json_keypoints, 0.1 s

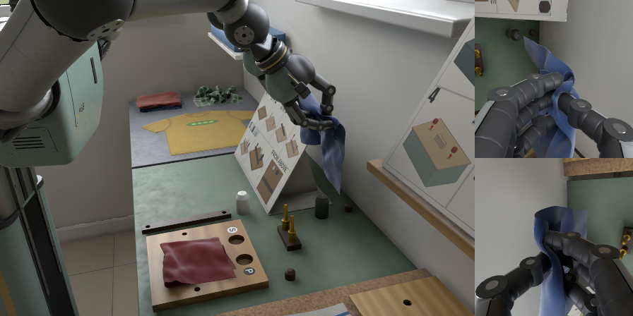R 626 -151 367, 59 14 -79, -77 -18 -61, 0, tips 0 -9 143, 23 -1 144, 0 9 147, -23 -4 144. L 593 11 374, 60 13 -79, 78 14 61, 0, tips 0 13 144, 23 0 145, 0 -5 147, -23 4 144. Base. Camera 457 -923 662, 0 90 -43, 100 -3 -6
{"right": {"points": [555.0, -167.1, 462.0, 633.9, -148.8, 372.9, 618.4, -152.3, 360.7], "thumb": [0.0, -8.5, 143.1], "index": [23.0, -0.6, 144.5], "middle": [0.0, 9.0, 146.7], "ring": [-23.0, -4.4, 144.2]}, "left": {"points": [521.7, -4.5, 469.5, 601.0, 12.3, 380.5, 585.2, 9.4, 368.2], "thumb": [0.0, 12.5, 143.8], "index": [23.0, -0.3, 144.8], "middle": [0.0, -5.4, 147.0], "ring": [-23.0, 4.4, 144.3]}, "base": [0.0, 0.0, 0.000]}

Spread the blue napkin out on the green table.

{"right": {"points": [549.1, -161.9, 465.6, 628.4, -144.0, 376.9, 613.0, -147.6, 364.6], "thumb": [0.0, -2.7, 140.4], "index": [23.0, -0.9, 144.4], "middle": [0.0, 2.7, 144.6], "ring": [-23.0, -5.2, 143.8]}, "left": {"points": [515.9, 0.9, 472.4, 595.6, 17.3, 383.7, 580.1, 14.4, 371.4], "thumb": [0.0, 5.4, 140.5], "index": [23.0, 0.7, 144.4], "middle": [0.0, 2.5, 143.8], "ring": [-23.0, 5.0, 144.0]}, "base": [-34.8, 26.4, 0.000]}
